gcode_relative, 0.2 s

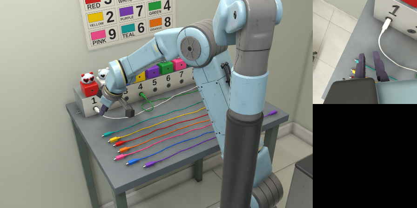R 581 216 78, 39 33 -86, 64 -77 0, 18. Base. Camera -337 468 666, 76 -39 -52, -48 -88 -5

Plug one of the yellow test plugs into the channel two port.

G91 G1 X-18.9 Y-1.4 Z-0.7 A-0.2 B-0.2 C11.1 S17.9
